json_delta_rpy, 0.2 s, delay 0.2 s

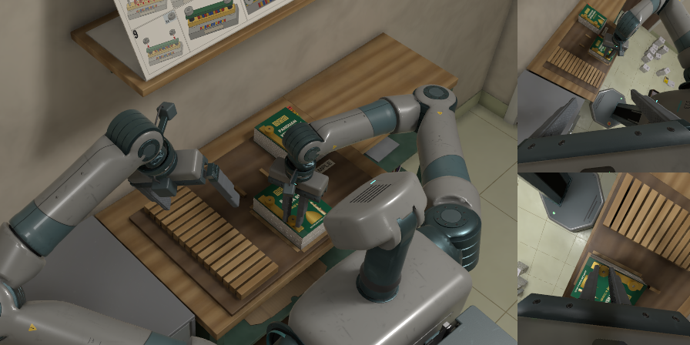R 457 -223 85, 0 0 -100, 93 38 0, 22. L 416 86 418, -4 -45 -89, -74 -59 33, 128. Base. Camera -319 632 1512, 49 -46 -74, -65 -76 5

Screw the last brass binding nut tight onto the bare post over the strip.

{"right": {"position": {"x": 0.0, "y": 0.7, "z": -0.1}, "rotation": {"roll": 0.0, "pitch": 0.0, "yaw": -22.5}, "grip": 0.00}}
